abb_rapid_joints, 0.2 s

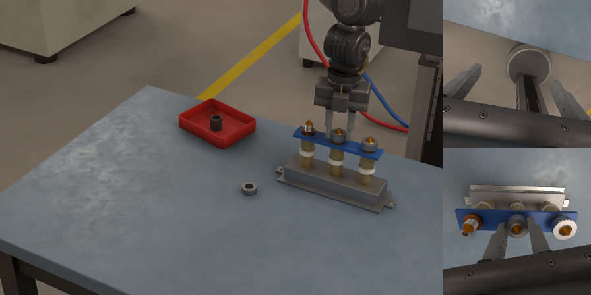R joints 113 14 -113 93 -72 21 156, 546 -129 998, 0 0 -100, -21 98 0, 32. L joints 136 36 -100 140 -72 37 -163, 347 215 1117, 0 0 -100, 0 -100 0, 110. Torso joints 714. Base. Camera 1846 272 1851, -74 -39 -55, -46 89 -1
T_ROB_R: MoveAbsJ [113.2,14.4,-112.9,93.5,-71.9,21.3,155.7], vmax, fine, tool0;
T_ROB_R: g_MoveTo 32.2;
T_ROB_L: MoveAbsJ [135.8,36.2,-99.8,140.0,-71.7,36.9,-163.3], vmax, fine, tool0;
T_ROB_L: g_MoveTo 110.0;
Set_torso [714.1];
Set_base [0.0,0.0,0.0];

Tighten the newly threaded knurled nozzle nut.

T_ROB_R: MoveAbsJ [113.0,14.4,-112.8,93.3,-72.1,21.2,157.2], vmax, fine, tool0;
T_ROB_R: g_MoveTo 51.0;
